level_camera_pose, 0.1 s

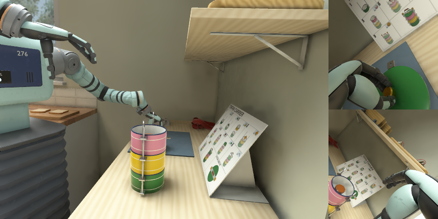R -221 -8 452, 38 91 19, 81 -42 40, 81, tips 13 -10 103, 20 89 104, 5 90 105. L -34 301 923, 0 100 0, -96 0 -28, 15, tips 13 -25 104, 20 -52 105, 5 -53 105. Base. Camera 1259, 1 19 98, 100 -4 0
R445498363538591519581458540081t500500500i500500500m500500500 L491575481500600500404500472015t500500500i500500500m500500500 B500500500

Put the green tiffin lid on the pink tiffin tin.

L494564476500600499401500487000t501490497i499506498m500505498
